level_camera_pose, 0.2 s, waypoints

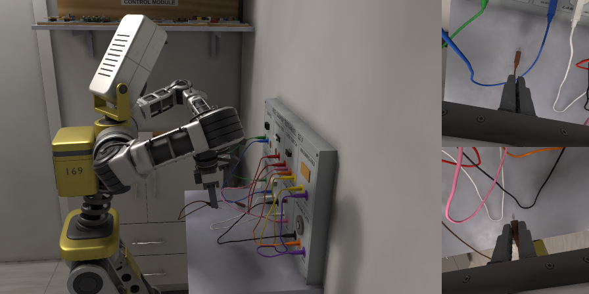R -15 561 1101, 16 99 1, 11 0 -99, 11. L 42 580 1302, 28 96 1, 5 0 -100, 3. Base. Camera 685, 0 32 95, 100 -1 0
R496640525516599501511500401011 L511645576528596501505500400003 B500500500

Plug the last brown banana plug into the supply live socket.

R496640525516599502511500401000 L519655575531595502505500400020
